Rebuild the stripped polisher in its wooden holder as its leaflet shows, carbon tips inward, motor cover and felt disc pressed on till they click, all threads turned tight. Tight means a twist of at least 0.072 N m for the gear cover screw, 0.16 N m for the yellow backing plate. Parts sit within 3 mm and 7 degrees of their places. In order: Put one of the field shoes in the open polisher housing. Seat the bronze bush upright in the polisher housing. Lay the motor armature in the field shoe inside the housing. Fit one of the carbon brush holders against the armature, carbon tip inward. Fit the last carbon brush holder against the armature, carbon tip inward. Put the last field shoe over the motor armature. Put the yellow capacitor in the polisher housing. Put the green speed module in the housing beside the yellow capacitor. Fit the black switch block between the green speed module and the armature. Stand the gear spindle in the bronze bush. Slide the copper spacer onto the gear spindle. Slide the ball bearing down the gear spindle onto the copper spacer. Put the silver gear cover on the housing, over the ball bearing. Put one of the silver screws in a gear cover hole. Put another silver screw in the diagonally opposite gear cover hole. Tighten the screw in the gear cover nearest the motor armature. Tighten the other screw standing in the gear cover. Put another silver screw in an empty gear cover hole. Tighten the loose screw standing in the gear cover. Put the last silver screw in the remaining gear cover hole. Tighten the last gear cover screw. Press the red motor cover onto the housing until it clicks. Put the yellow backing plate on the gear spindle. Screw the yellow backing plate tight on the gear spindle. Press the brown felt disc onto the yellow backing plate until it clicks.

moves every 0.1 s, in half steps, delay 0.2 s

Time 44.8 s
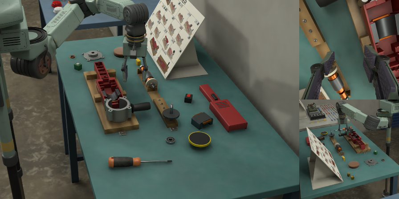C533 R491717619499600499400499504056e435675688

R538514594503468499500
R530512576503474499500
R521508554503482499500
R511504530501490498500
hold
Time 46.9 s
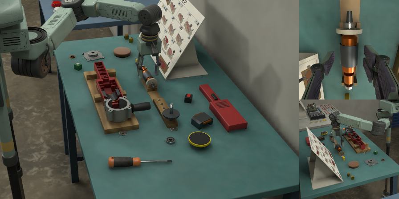C533 R503731648500600500404500471056e426683694

hold
R500500500500500500468
hold
hold
hold
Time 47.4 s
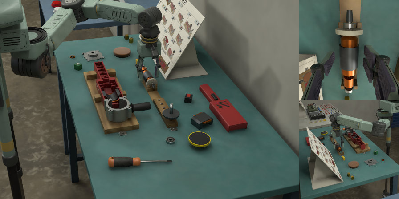C533 R503732648500600500404500471055e426683694

hold
hold
hold
hold
hold
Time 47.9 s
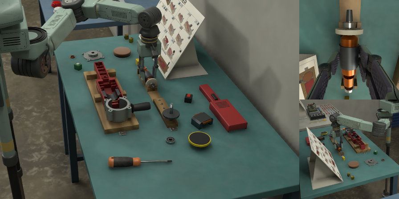C533 R503732648500600500404500471037e426683694

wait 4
R499500502
hold
hold
R500492500
R500482500
R500468500
R498460496
R485448483
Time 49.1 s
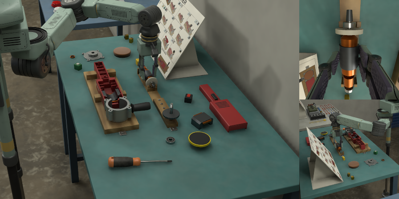C533 R503731648500600500404500471037e426683694

R470440462
R452444443
R439456427
R435464419
R433466418
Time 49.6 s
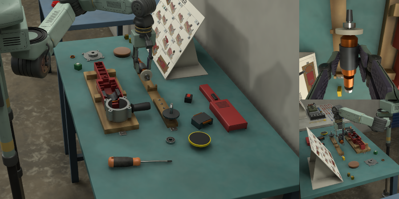C533 R496718639501600500404501471037e425676693

R433468418
R431472416
R432476415
R435484419
R448506435
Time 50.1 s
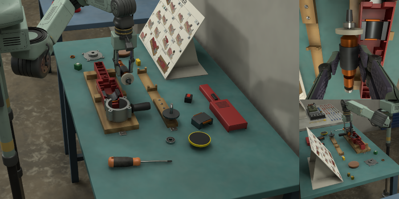C533 R478710618501600501404501471037e425667690

R465528456
R483538479
R496534492
R498518499
R500504500
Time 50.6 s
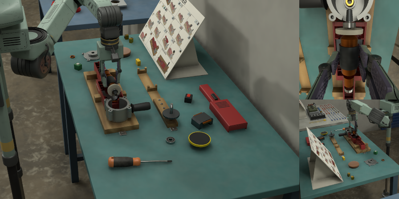C533 R468715606500600500404500471037e428663686

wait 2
R500498500
R500500500
R500502500
R500504500
R498508499
